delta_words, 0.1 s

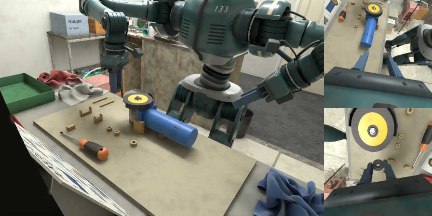R -136 305 699, 0 100 0, -25 0 -97, 31. L 230 240 522, -55 71 44, 62 0 78, 52. Base. Camera 438, 3 47 88, 100 -7 0

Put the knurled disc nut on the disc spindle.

R right 33 up 29 near 10 ccw 9 close 31 L right 0 B500500500
